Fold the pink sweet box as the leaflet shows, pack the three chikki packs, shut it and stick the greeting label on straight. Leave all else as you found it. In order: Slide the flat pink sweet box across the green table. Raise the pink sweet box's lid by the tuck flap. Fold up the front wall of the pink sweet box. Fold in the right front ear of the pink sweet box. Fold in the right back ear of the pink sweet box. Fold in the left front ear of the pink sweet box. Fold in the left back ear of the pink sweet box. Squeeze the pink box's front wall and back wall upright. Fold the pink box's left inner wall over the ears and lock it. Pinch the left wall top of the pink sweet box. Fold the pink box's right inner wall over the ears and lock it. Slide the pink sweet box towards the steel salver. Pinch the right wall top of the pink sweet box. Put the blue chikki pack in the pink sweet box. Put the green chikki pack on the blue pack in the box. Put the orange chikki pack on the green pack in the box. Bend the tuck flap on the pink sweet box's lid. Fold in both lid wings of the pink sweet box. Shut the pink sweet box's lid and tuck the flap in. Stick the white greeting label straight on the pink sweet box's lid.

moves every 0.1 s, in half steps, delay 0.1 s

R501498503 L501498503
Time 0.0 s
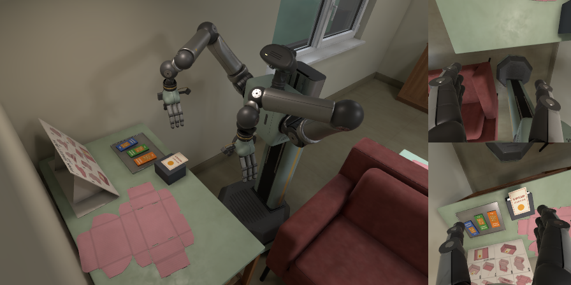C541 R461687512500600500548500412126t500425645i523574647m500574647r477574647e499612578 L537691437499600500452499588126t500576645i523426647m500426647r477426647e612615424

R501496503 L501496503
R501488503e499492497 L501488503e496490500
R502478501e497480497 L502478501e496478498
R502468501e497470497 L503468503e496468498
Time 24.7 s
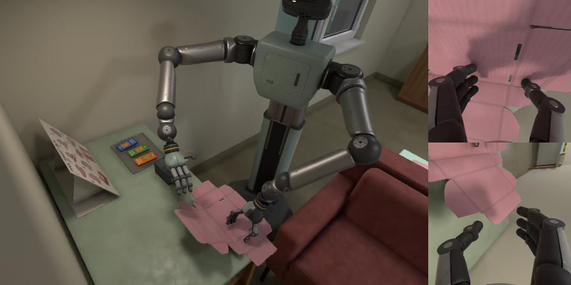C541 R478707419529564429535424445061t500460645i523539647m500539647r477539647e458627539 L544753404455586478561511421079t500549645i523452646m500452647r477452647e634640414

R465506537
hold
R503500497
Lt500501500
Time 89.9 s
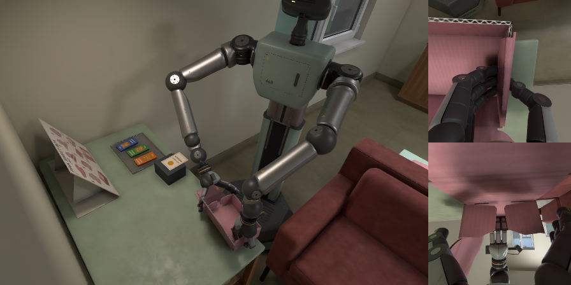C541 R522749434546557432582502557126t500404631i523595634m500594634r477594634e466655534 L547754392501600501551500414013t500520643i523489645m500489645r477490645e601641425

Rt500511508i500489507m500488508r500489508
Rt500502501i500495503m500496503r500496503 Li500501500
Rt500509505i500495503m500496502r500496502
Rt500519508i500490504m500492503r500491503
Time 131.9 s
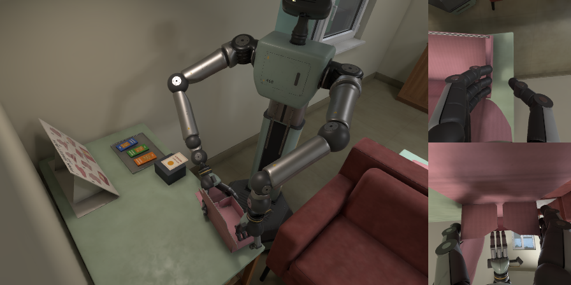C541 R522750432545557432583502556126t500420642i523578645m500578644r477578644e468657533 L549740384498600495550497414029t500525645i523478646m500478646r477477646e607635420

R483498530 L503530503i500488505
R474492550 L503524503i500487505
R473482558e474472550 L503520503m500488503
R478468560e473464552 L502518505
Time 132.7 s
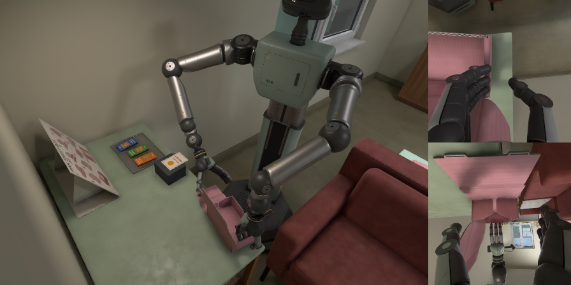C541 R515739451545557432583502556126t500420642i523578645m500578644r477578644e459648550 L550739383499600494550496414033t500525645i523477647m500475647r477474648e608634420

hold
Lm500493501
Lr500500499
Li500488502m500494501
Lr500501499
R501502498 Lm500495502r500502500
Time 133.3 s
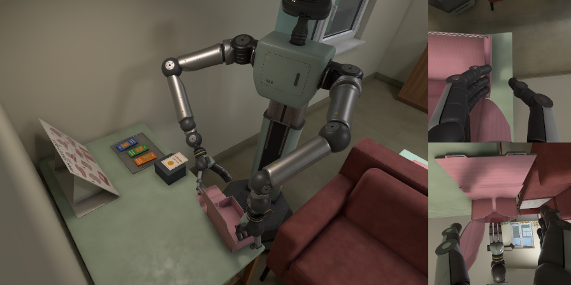C541 R515739451545557432583501556126t500420642i523578645m500578644r477578644e459647552 L550739384499600494550496414033t500525645i523477647m500474647r477475647e608634420

Li500487503m500495502
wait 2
Lm500496502
Rt500501501i500499500m500499501r500499501 Li500486503
Rt500502502i500498501m500498502r500497502
Rt500504502i500497501m500497502r500496502 Lm500497502
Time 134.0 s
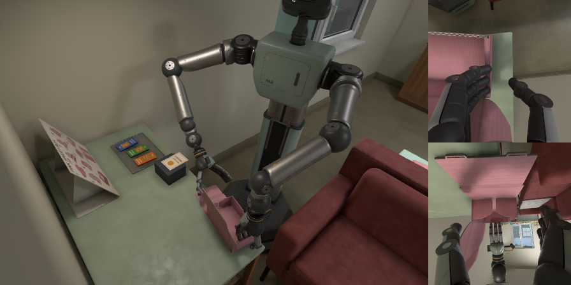C541 R515740451545557432583501556126t500420642i523577645m500578645r477578644e459647551 L549740384499600494550496414033t500525645i523477646m500475646r477476647e608634420

Rt500504502i500497502m500496502r500496502
Ri500498501m500497501
Li500485503m500498502
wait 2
R503500508506514492500t500503500i500497500m500498500r500497500 L497488512m500499502
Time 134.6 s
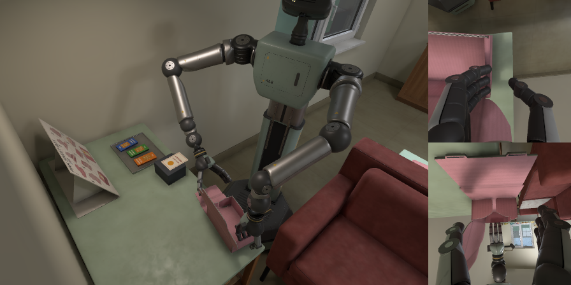C541 R515740451545557432583501556126t500424645i523574647m500574647r477574647e459647551 L549739384499600494550496414033t500525645i523477646m500475647r477476647e608634420

R504500515512528481500t500507500i500494500m500494500r500494500 L491464527500498500500
R507500518514532478500t500510500i500491500m500491500r500491500 L469468556501498503500i500497500m500502500
R509498519514532478500t500511500i500490500m500490500r500490500 L455490585503500503500i500509498m500503499e479496508
R508500521513534480500t500510500i500489500m500490500r500489500 L455524585505500504500i500512498e465516515
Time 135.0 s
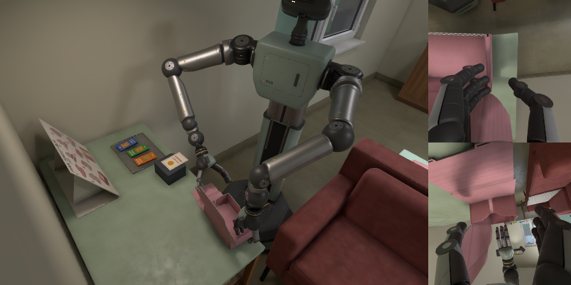C541 R516740453540558429590489542119t500430645i523568647m500567647r477567647e459649555 L546735390498600495551497414034t500525645i523464649m500474648r477476647e609631419

R507500518513534480500t500508500i500489500m500490500r500489500 L463550567i500509498m500501499
R508500517516532478500t500506500i500489500m500490500r500489500 L482574536502500501500m500501499
R508502517516532478500t500506500i500489500m500490500r500489500 L497586512
R510500517514534478500t500506500i500489500m500490500r500489500e502506505 L504576502
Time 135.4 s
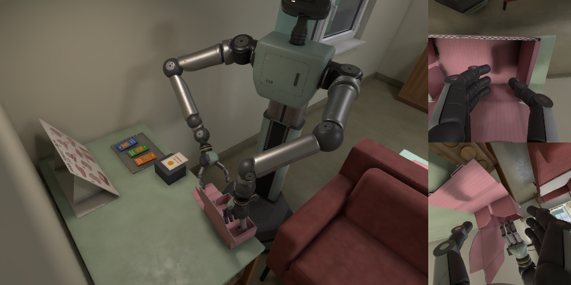C541 R517740457532560427594471516097t500441645i523554647m500555647r477554647e460651559 L537745404496600497551499414031t500525645i523475647m500476647r477476647e603637423

R510502517513532480500t500507500i500489500m500489500r500489500 L504554502i500501500
R508500517513532480500t500508500i500488500m500489500r500489500 L504526502
R510500517516532478500t500509500i500488500m500489500r500488500 L504514500
R509502515516534478500t500510500i500488500m500489500r500488500 Lm500499500
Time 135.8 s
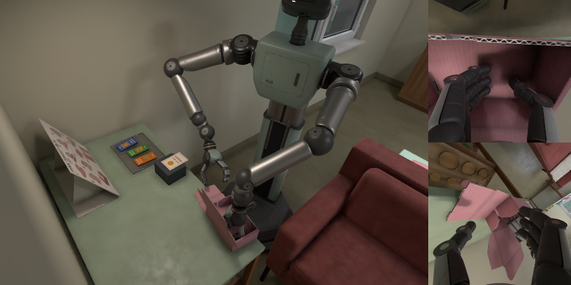C541 R518740460523563426589456490078t500447645i523541647m500543647r477541647e460652561 L537755404496600497551500414031t500526645i523476646m500477646r477476647e600644426

R508502512514534478500t500510500i500495500m500489500r500495500 Lt500499500
R507502514514532478500t500510500i500495500m500495500r500495500
R508502517516532478500t500510500i500496500m500495500r500496500
R508502517515532480500t500510500
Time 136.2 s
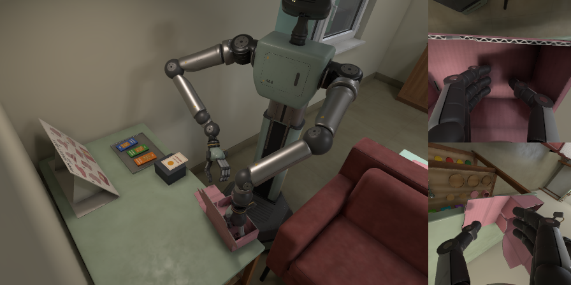C541 R519741464516568429575444463056t500458646i523532647m500531647r477532647e461654563 L537755404497600498551500414031t500525645i523476646m500477646r477476647e599644426

R510506517513532480500t500501499m500498499r500499499 Li500501502
R511518520507526483500t500508498i500495499m500494499r500495499e506514501 Lm500499501
R514532523501520487500t500502500i500500499m500499500r500499500e511524505
R516544529495516491500t500505500i500501500e518538510 L504514500499500502500
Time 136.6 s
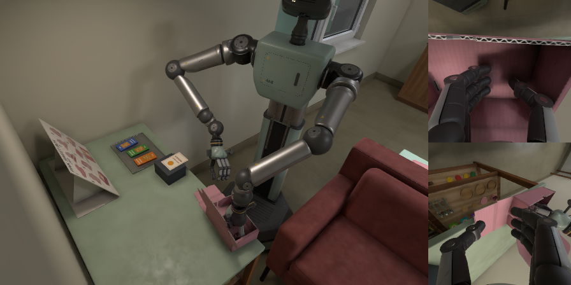C541 R521743468510573432556439443045t500465645i523527647m500528647r477528646e461656563 L537755404497600498551500414031t500525645i523476646m500477646r477476647e599644426

R519550532492514494500t500504500i500499500m500499500r500499500e521546511 Lm500499500
R517552531490508498500t500511498i500495499m500495499r500495499
R518556529488506502500t500502500i500501500m500501500r500501500
R519556528486504503500 Lt500499499
